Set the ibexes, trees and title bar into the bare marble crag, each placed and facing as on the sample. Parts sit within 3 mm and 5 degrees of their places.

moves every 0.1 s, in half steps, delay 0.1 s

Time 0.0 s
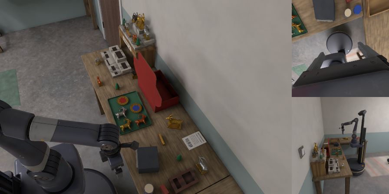C552 R473714329500600499539500408110e392629330

hold
B502503500
B507510501
B514520501
B521529502
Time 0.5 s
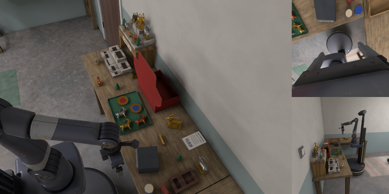C552 R474714333500600500540500408110e393629335

B527537502
B532544503
B535548503
B538551504
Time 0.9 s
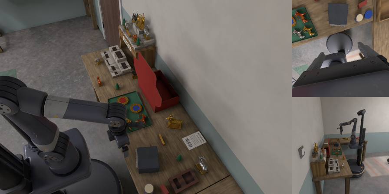C552 R478714353500600500540500408110e396629351

B538552503
B537552503
B534548503
B531543503
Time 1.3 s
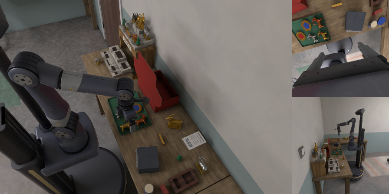C552 R484714385500600499541499409110e403629385

B527536503
B521529502
B514520501
B507510500
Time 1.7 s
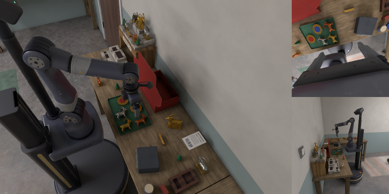C552 R488714402500600499542499409110e407629401

hold
hold
hold
hold
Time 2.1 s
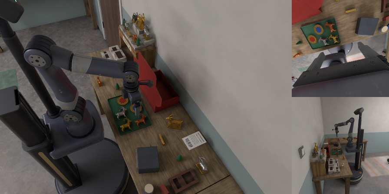C552 R488714402500600499542500409110e407629401

hold
hold
R514516490500494500460
R529536481500486500460
R541558477500468500460
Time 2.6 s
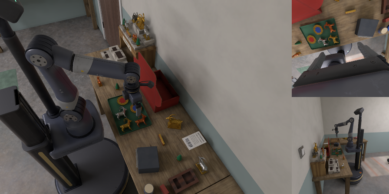C552 R490716400500600499545500411103e408629401

R547572478500450500460
R551576480500442500460
R551576483501438498460
R553578484499436497460
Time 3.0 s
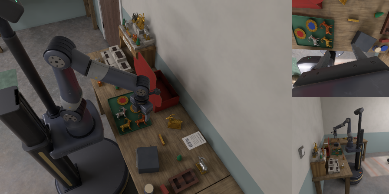C552 R501734396499600500578501438063e429631400

R552576486499438497465
R554576487501438498500
R553576489500438500500
R553578489498438499500
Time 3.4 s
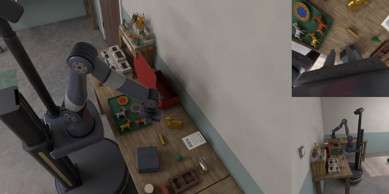C552 R512749393500600501597501475031e444635399

R551576490499438497500
R550578492501440498500
R546574491501446498500
R538562493499462497500
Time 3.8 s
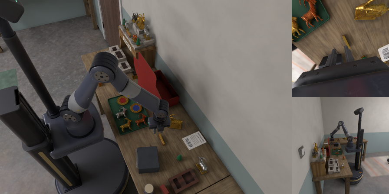C552 R524768391499600501597500525028e467647396

R527544496498478499500
R513522499
hold
R498498499
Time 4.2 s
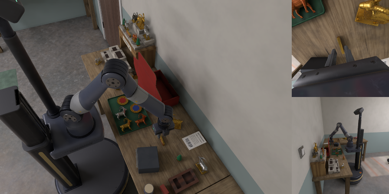C552 R528775390500600500594500534028e472651396

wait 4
R498498499
hold
hold
R499510497500498500500
R499522494
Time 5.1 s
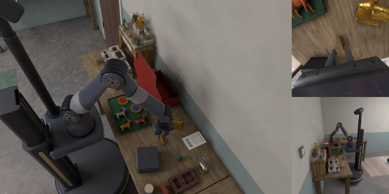C552 R528775390500600500594500534028e473652395

R500534496
R499540497501498498500
R501534498
R498524499500500500500
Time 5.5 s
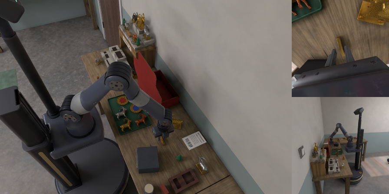C552 R528781389500600500594500535028e476655395

R498512499
hold
hold
R499498502500500500472
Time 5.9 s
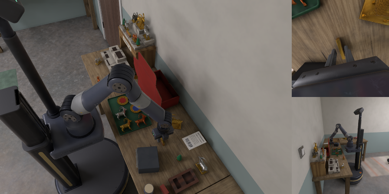C552 R528785389500600500594500535028e478657394

hold
hold
hold
hold
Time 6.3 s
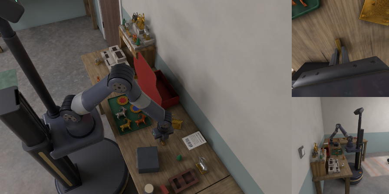C552 R528785389500600500594500535010e478657395

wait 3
R491480506
R479460518
R459454542
R438462567501500498500
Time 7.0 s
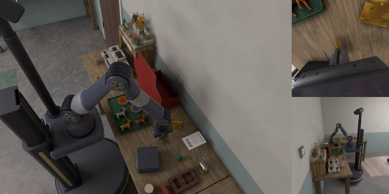C552 R525780392500600500594500535009e472651397

R427472584499498497500
R426480593499498497500
R427484598
R430486602501498498500
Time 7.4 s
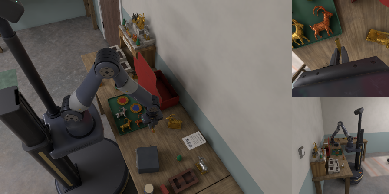C552 R510774411502600499593498536009e461643408

R435488601502498497500
R437490602502498497500
R437490605
R439490606501498498500
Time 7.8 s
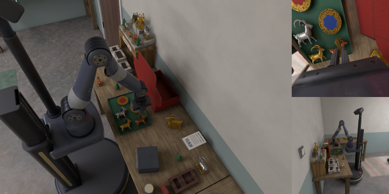C552 R497772431505600500593496537009e453640416

R441490610500498496500
R443492606
R444492609501500498500
R444492609501498498500
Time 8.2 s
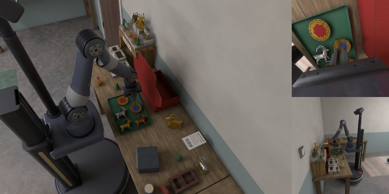C552 R483770457508600499592493538009e443639429

R446492610502498497500
R447494608
R446494610501498498500
R445494612499498497500
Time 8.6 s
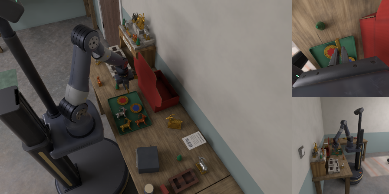C552 R471769481510600500592491539009e437642441

R446496610
R443496611502498497500
R444498609502498497500
R443498606502498497500
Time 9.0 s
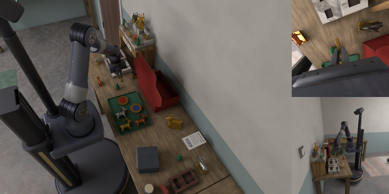C552 R460768502512599499591489540009e432646450

R443502606
R442502605501498498500
R440506604500498496500
R441508602
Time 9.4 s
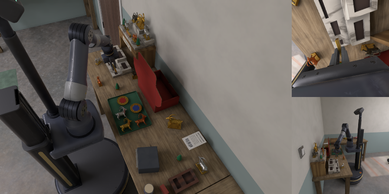C552 R446769529515599500590487542009e424657466

R442512598
R445518586
R460524562
R477526535501498498500
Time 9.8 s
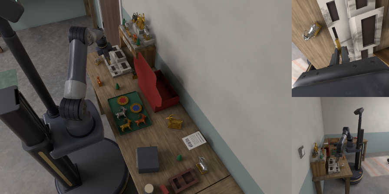C552 R435772547516599500590486542009e419668476

R490516515
hold
R502498497502500501500
hold
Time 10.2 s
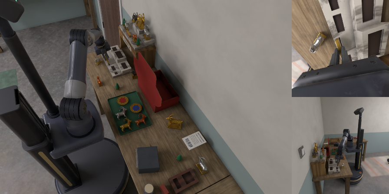C552 R431776552517599500589485542009e417673479

R499498497
hold
hold
R502496497
hold
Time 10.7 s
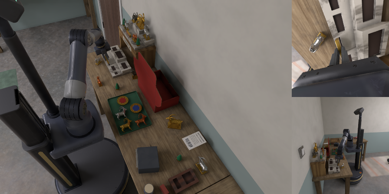C552 R432776552517599500589485542009e418673479

hold
hold
R505498496
R508500495
R508500495
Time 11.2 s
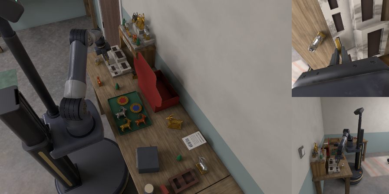C552 R432776552517599500589485542009e418673479

R505500496
R502502497
hold
R499502497
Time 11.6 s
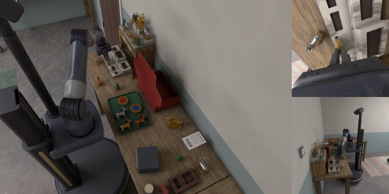C552 R433777551516599500589485542009e418673479

R499502497
R499504497
R498506499
R498506499499500502500
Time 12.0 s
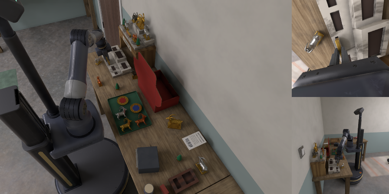C552 R433779551516599500589485542009e418674480

R497502501498500503500
R499500502495500511500
R499502502493500519500
R500504500497500519500
